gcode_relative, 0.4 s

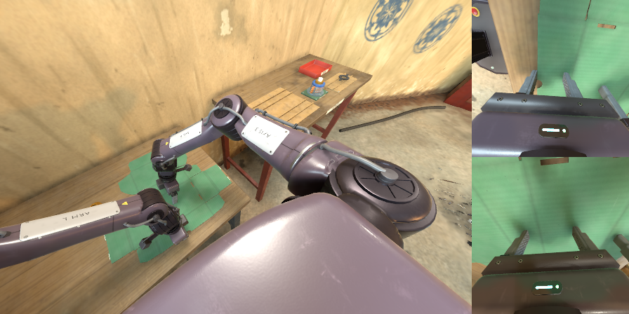R 541 9 17, 0 26 -97, -100 0 0, 89. L 362 40 17, 8 0 -100, 100 0 8, 52. Base. Head -38 53. Camera 109 -46 704, 48 -37 -80, -61 -79 0

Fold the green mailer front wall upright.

T1 G91 G1 X0.0 Y0.0 Z0.0 A0.0 B0.0 C0.0 S90.0
T2 G91 G1 X2.7 Y0.0 Z19.0 A-0.1 B-2.1 C0.1 S50.1
